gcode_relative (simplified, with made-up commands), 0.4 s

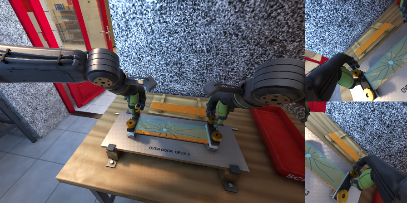R 440 -132 133, 0 1 -100, 99 14 0, 28, tips 15 25 124, 24 69 125, 7 69 125, -10 41 61, -22 40 55. L 440 137 132, -1 1 -100, -98 18 1, 29, tips 14 -25 125, 24 -68 126, 6 -68 125, -10 -40 61, -21 -39 56. Base. Camera 107 16 430, 79 15 -59, 18 -98 0

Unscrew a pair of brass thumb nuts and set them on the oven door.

T1 G91 G1 X-0.5 Y1.5 Z0.0 A0.0 B0.4 C-39.2 S28.7
T1 M100 (index) 0.0 -1.1 0.2
T1 M100 (ring) 0.1 -1.4 2.2
T1 M100 (little) 0.8 0.1 1.4
T2 G91 G1 X0.1 Y0.9 Z0.0 A-0.2 B-0.1 C-39.2 S28.6
T2 M100 (ring) 0.4 0.6 2.3
T2 M100 (little) -0.2 0.3 1.5
